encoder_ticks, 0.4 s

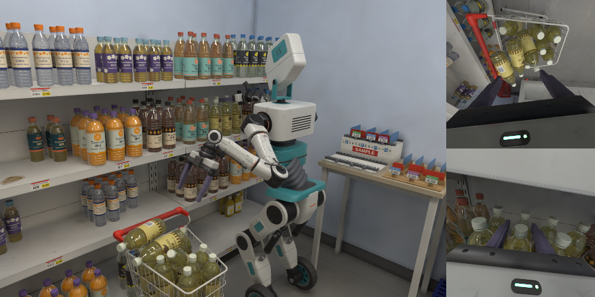R joints 62 21 -41 122 11 -89 44, 600 -85 1139, 97 17 -20, 17 -99 0, 59. L joints -57 18 94 134 -122 100 -121, 44 625 866, 12 43 -90, -98 -11 -19, 106. Torso joints 280. Base. Camera -948 1375 1423, 70 -66 -28, -68 -73 3
2753,2286,1586,3433,2173,1038,2544,59,1403,2249,3113,3571,656,3187,670,106,280,0,0,2048

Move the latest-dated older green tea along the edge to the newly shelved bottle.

2752,2288,1588,3430,2174,1044,2542,0,1403,2250,3113,3571,656,3188,670,106,280,0,0,2048
